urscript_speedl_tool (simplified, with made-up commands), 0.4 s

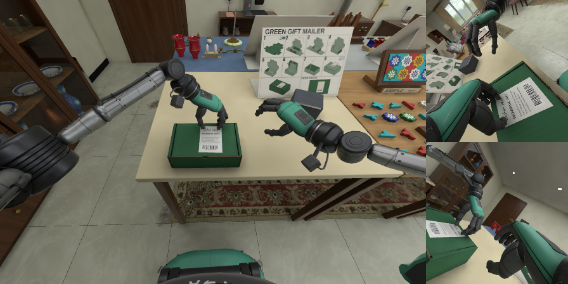R 161 341 361, -40 74 53, -44 -67 60, 48, tips 15 15 124, 21 78 125, 4 78 125, -12 79 122, -27 81 109. L -4 397 401, 0 100 0, -100 0 -7, 40, tips 14 -18 124, 21 -73 125, 4 -74 125, -13 -76 122, -28 -78 109. Base. Head -3 43. Camera 1283, 1 77 63, 100 -1 0

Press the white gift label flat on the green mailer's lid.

right: speedl(in_tool([-0.005, 0.000, 0.000, -0.01, 0.01, -0.01]), a=5)
right: rq_move(119)
right: set_thumb([0.000, -0.004, 0.000])
right: set_index([0.000, 0.006, 0.000])
right: set_middle([0.000, 0.005, 0.000])
right: set_ring([0.000, 0.004, 0.000])
right: set_little([0.000, 0.006, 0.000])
left: speedl(in_tool([0.000, -0.001, -0.001, 0.00, -0.01, 0.00]), a=5)
left: rq_move(134)
left: set_thumb([0.000, 0.000, 0.000])
left: set_index([0.000, -0.006, -0.002])
left: set_middle([0.000, -0.004, 0.000])
left: set_ring([0.000, 0.000, 0.000])
left: set_little([0.000, 0.000, 0.000])
set_base([0.000, 0.000, 0.000])
set_head([0.00, 0.00])
